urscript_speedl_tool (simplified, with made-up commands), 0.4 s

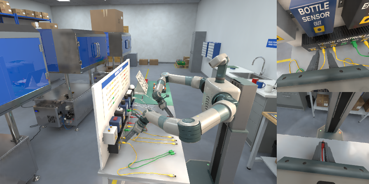R 327 739 1306, 59 80 -7, -16 3 -99, 12. L -85 706 908, -60 79 7, 16 3 99, 30. Base. Camera 1623, 0 35 94, 100 0 0

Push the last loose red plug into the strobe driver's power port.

right: speedl(in_tool([-0.006, 0.055, -0.165, -0.15, -0.46, 1.15]), a=5)
right: rq_move(255)
left: speedl(in_tool([-0.100, -0.056, -0.055, -0.16, -0.46, 1.18]), a=5)
left: rq_move(195)
set_base([0.000, 0.000, 0.000])
